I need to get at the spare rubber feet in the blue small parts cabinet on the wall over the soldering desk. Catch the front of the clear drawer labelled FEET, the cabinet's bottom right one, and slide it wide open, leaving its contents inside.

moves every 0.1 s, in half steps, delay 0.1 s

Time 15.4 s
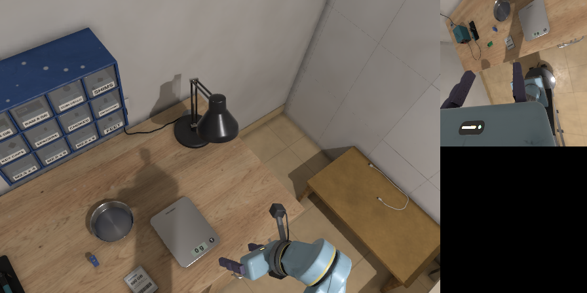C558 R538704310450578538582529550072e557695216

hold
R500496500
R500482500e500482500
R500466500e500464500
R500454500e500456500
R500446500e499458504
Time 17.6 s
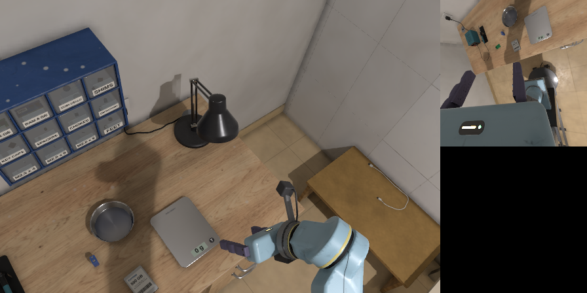C558 R534685315446575538581534548072e557673219

R456548560496506517500
R450558568495508518500
R445562569492508519500
R445562569492508519500
R445562569495510518500
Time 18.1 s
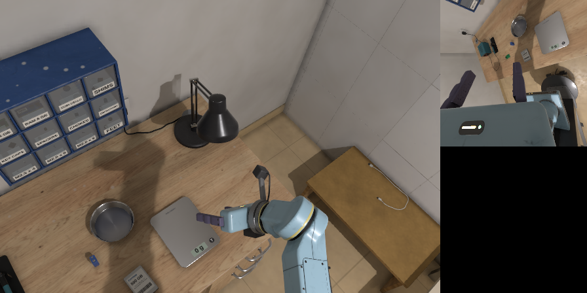C558 R520700333437568537577550540072e555673233

R442564567496510517500
R440564565494512515500
R438562564493512517500
R437560563493512517500
R437560563496514517500
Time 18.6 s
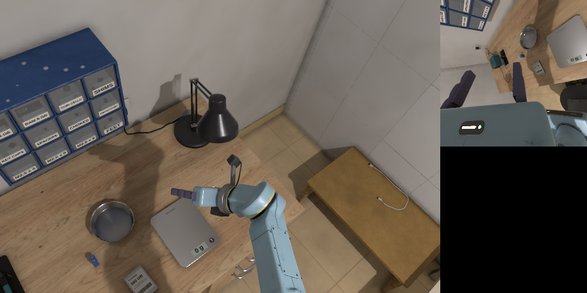C558 R505716349431561539572563530072e551674247

R435558565495516518500
R434556564496516519493
R430552566497518522500
R427548566496518524487
R427544566499518526500
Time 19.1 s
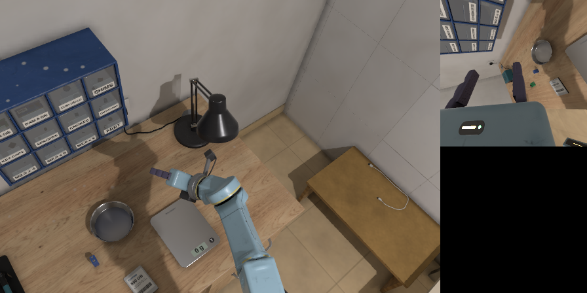C558 R486731366427550547562577515063e544681266

R427540566499520529492
R428534569500522532500
R432528567501520530493
R434524566503520531500
R437522566502522533492
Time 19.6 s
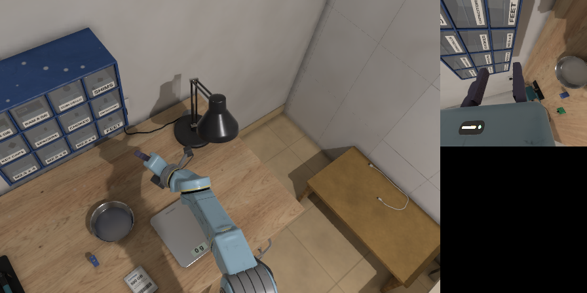C558 R467741384425531559540591504044e536692284

R444520566502522533500
R450518565504520532492
R457514558504518529500
R464508548504516525500
R473504539503514519500
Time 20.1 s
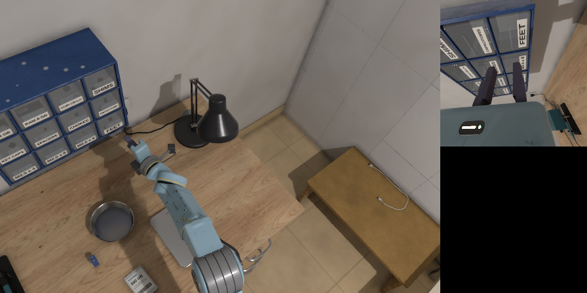C558 R452747402432508573511599499030e519710298

R478506531503512517500
R486504524502508514500
R490502515501506508500
R497500508
hold
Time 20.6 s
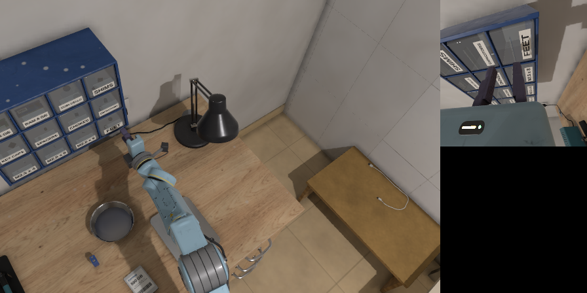C558 R448748408437501578500600499030e514717301

R500498500502500501500
hold
hold
R490502510
R478504521
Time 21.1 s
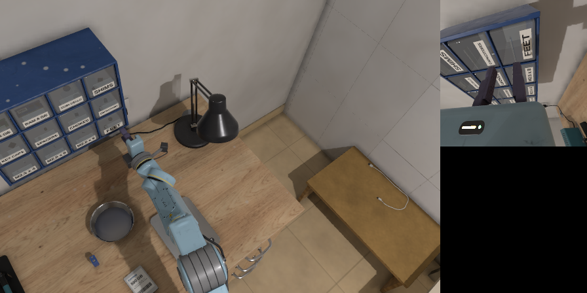C558 R447748409437500578500600500030e513718302

R471506528500498500500
R468502532
R472502529
R476502527
R484500520
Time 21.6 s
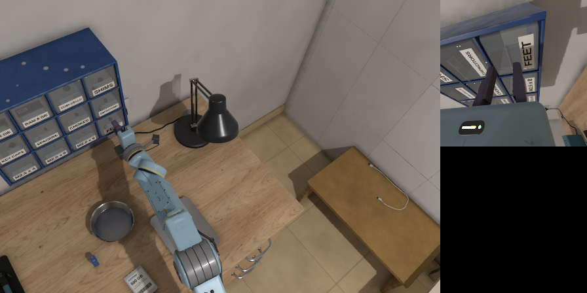C558 R439748417437500577500600500030e511731308

R490500515500500500470
R493496507
R497494505
hold
hold
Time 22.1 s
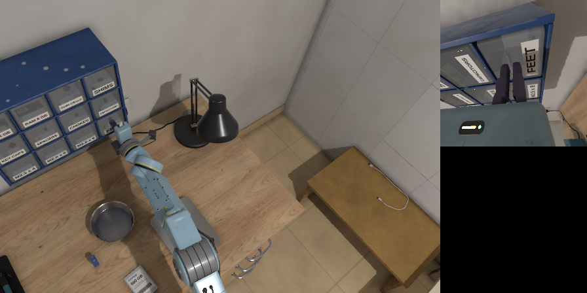C558 R438748419437500577500600500003e510735310

hold
hold
hold
R506500492
R511500484
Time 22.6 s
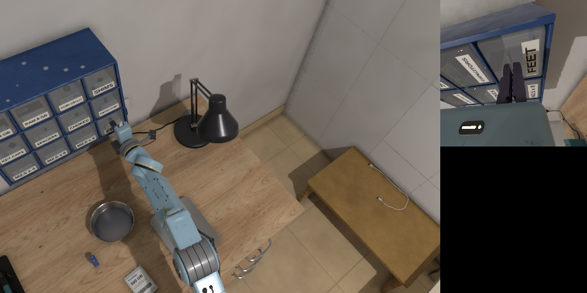C558 R438748419437500577500600500002e510735310

R519500477
R525500471
R532500461
R538498456
R539498454
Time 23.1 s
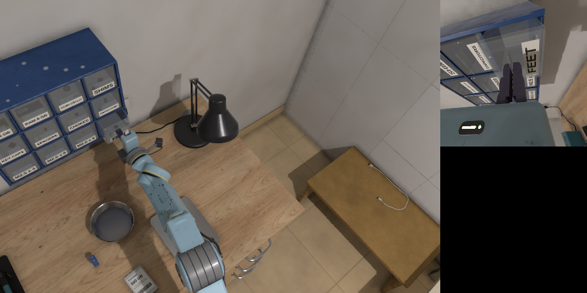C558 R445748409436499577499600500002e513719303

R539498454
R536498459
R532498464
R528498471
R522498479
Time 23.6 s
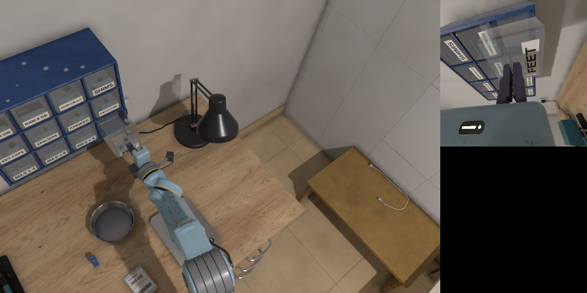C558 R454748398436500577500600500002e517708295

R516498484
R512498489
R508498496
hold
hold
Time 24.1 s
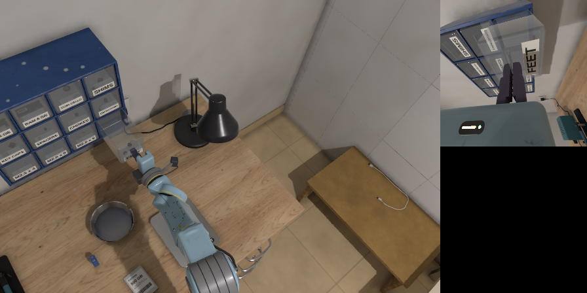C558 R457748395436500577500600500002e519705293

R503498502500502500514
R503498502500502500508
hold
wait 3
R502498501500500500518
R501502498
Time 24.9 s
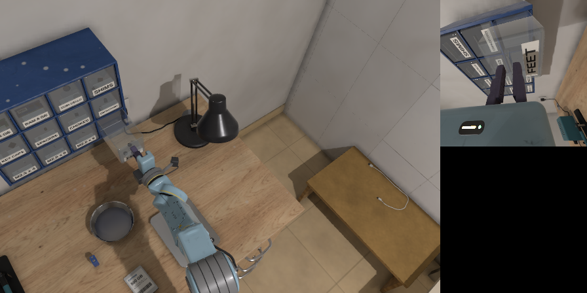C558 R457748395437500577500600500014e519705293

R507504493500500500536
R521506473
R538502453500500500532
R552498436
R556500430
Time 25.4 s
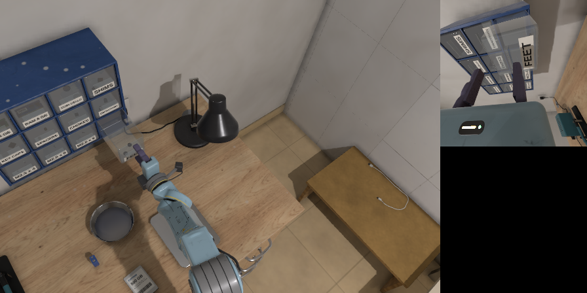C558 R463749388436500577500600500065e522699288

R548500441e516464463
R534502458e511476471
R516502477
hold
hold
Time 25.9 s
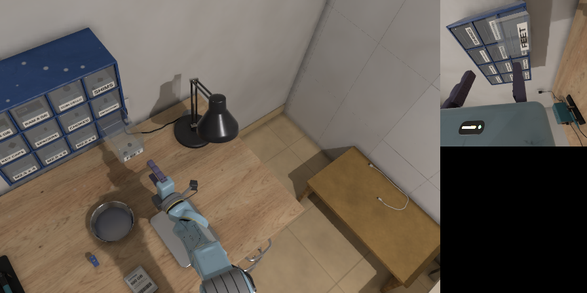C558 R473749376436500577500600500072e526693281

hold
hold
hold
hold
hold
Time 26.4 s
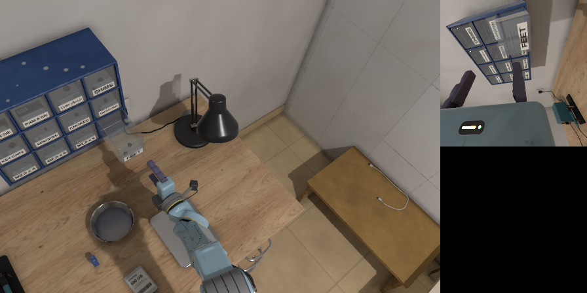C558 R473749376436500577500600500072e526693281

hold
hold
hold
hold
hold
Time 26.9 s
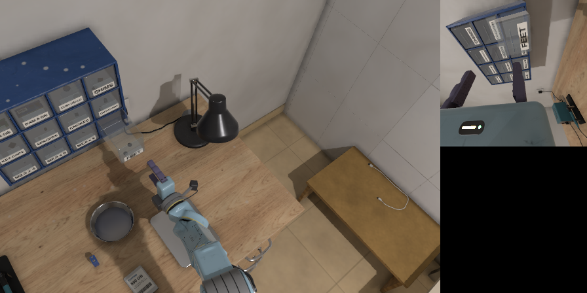C558 R473749376436500577500600500072e526693281

done
